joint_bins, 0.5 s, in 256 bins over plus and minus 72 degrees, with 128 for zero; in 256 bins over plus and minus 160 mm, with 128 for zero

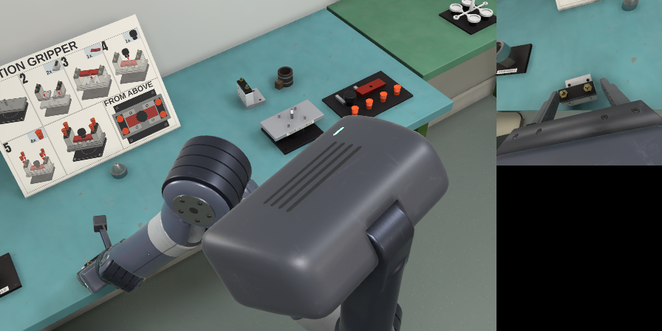R joints -33 41 99 89 -20 113, 561 232 37, 70 4 -71, 7 -100 0, 80. Torso joints 471. Base. Camera -205 353 1030, 57 -38 -73, -63 -77 -9

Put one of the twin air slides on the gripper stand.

128 129 128 125 128 131 94 128 128 128 128
